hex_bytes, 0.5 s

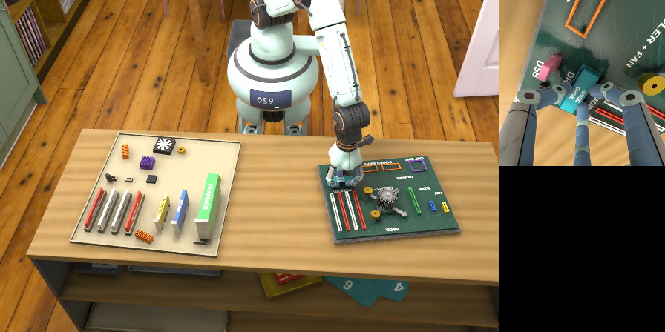R 226 1138 972, 0 100 1, 8 1 -100, 26, tips 0 -23 147, 17 11 146, -17 11 146. Base. Camera 1176, -3 74 67, 100 4 0

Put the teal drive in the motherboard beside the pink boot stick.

800800800800800800C1580079A81284A83E80F7B183D811800800800
